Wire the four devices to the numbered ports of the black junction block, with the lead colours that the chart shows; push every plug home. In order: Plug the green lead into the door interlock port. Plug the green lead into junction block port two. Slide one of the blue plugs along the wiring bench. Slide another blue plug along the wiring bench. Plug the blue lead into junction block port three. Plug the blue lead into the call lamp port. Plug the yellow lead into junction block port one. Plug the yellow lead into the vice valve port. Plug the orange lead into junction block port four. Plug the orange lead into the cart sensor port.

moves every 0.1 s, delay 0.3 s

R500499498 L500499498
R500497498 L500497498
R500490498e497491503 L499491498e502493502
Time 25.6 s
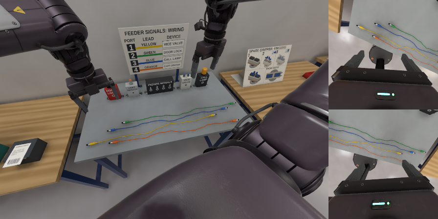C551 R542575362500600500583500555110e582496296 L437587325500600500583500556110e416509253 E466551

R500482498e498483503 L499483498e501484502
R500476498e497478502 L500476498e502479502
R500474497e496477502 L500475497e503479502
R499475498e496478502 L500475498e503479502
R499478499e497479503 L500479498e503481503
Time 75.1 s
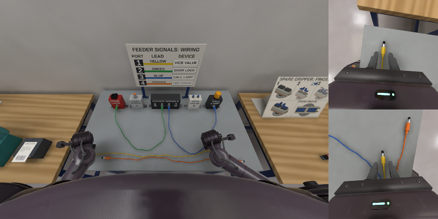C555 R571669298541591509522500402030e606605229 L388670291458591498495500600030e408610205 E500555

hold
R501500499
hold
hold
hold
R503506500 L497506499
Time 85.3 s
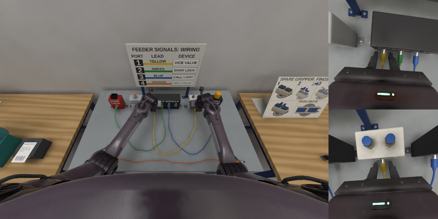C556 R553671370500591542600500500030e561621256 L482671370504591542600496500030e441619264 E500555

R508477473500512500500 L490477474500488500500
R512481467500516500500 L483482468500485501500
R517492465499517500500 L478492467500483501500
R519501466499518500500 L474500467500482500500
R521504467500518499500 L473504468499482500500
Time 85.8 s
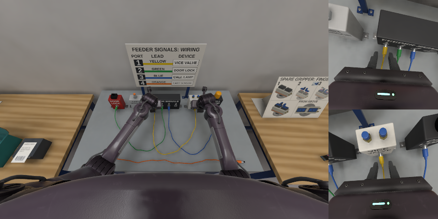C556 R557661359507591542598501482030e564624247 L478661360496590543599497517030e434621258 E500555

R521504466500518499500 L473505468499483501500
R520503466500518500500 L473504468500483501500
R520503466500518500500 L473503467500482501500
R520504465500518500500 L473503467499482500500
R520504466499518500500 L473504467499483500500
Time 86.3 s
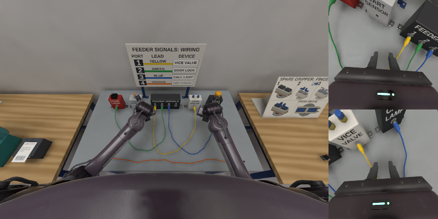C556 R567662343520591537588500453030e577622233 L465663344483590539589497545030e418620249 E500555

R520504466499517500500 L474504467500483501500
R520504466500517500500 L474504468500483501500
R520503465500518500500 L474504467499482500500
R520503465500518499500 L474504466499482500500
R520504465500518499500 L474503467499483501500
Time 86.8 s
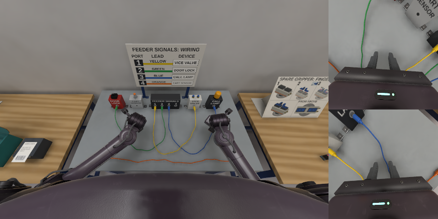C555 R579665322532591527565501424030e588616222 L449665324469590530566498575030e404614244 E500555

R520504465499518500500 L474504467499483501500
R520503465499518500500 L474504467500483500500
R519503465500518500500 L474504467500483500500
R519504465500517499500 L475504466499482500500
R518504465499517499500 L476503467499482501500
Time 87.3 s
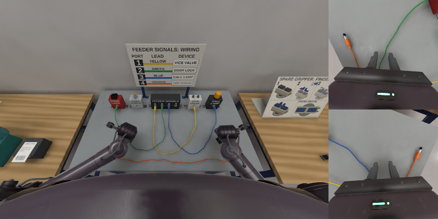C555 R590667305539591516538500407030e595609212 L436667308462591518541499591030e393607236 E500555

R518503467499517500500 L476503468499484501500
R515503472500515500500 L480503473500486500500
R511502479500511500500 L485503480500490500500
R507501487500506500500 L491501489499494501500
L496500496
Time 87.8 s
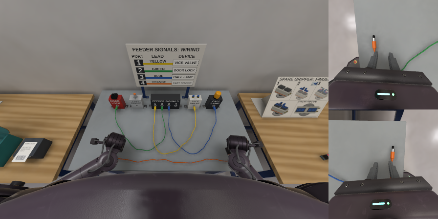C555 R600669286542591501503500400030e595605202 L421669289458591504507499600030e388601226 E500555

L499500499500500500500
hold
hold
R504506498 L498506498
R507513498500500499500 L494513499
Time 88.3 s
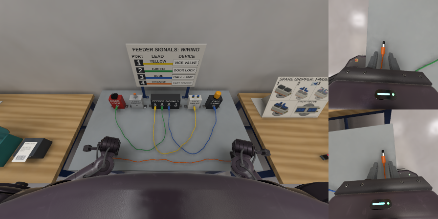C555 R602670283542591499498500400030e594604200 L419670286458591501502500600030e388600224 E500555

R509518498 L492518499
R510520499 L491519500
R508516499 L493515500
R505509499 L496509499
L498504499
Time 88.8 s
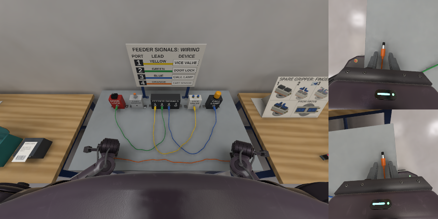C555 R606676282543590499497500400030e586608199 L416676286458591501502500600030e393604220 E500555

hold
hold
R500500499500500500470 L500499499500500500470
hold
hold
